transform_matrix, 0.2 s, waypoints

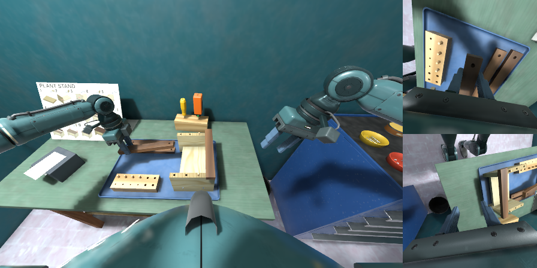R 373 -220 244, 1 33 -95, 2 95 33, 50. L 474 311 107, -9 -11 -99, 99 7 -10, 31. Base. Head 0 45. Camera 110 0 560, 71 0 -71, 0 -100 0
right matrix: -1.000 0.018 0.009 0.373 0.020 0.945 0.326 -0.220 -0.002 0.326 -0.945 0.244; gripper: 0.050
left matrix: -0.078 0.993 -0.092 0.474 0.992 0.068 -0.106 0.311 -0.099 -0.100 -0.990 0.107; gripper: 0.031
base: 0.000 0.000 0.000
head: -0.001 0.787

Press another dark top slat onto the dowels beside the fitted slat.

right matrix: -1.000 0.015 0.017 0.376 0.021 0.857 0.516 -0.210 -0.007 0.516 -0.857 0.243
left matrix: -0.277 0.932 -0.234 0.453 0.934 0.204 -0.294 0.262 -0.227 -0.300 -0.927 0.141; gripper: 0.000
